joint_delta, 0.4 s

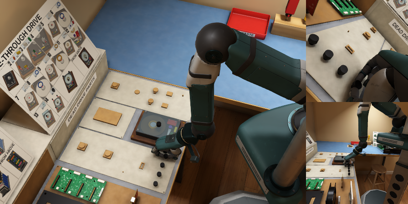R joints -59 59 129 -44 0, 259 363 0, 0 0 -100, 51 86 0, 5, tips 17 32 107, 18 60 108, 7 44 74. Torso joints 740. Base. Camera -340 606 1145, 59 -19 -79, -31 -95 0

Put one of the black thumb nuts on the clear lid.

R502490507503499495t501508497i501492496m500500495 B500500500
